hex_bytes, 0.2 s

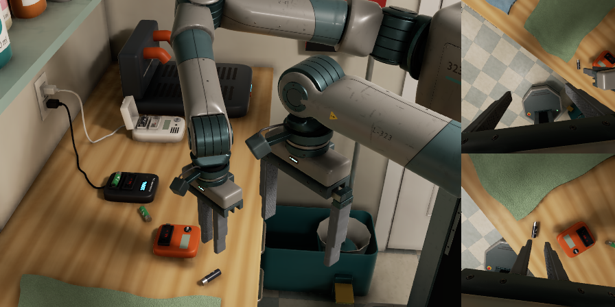R -36 779 816, 0 100 1, -66 0 75, 29. L 108 589 637, 0 100 0, -64 0 77, 128. Camera 867, 0 57 82, 100 0 0

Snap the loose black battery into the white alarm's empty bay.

8407B689D8008007FFC508007FE8008008007FF000
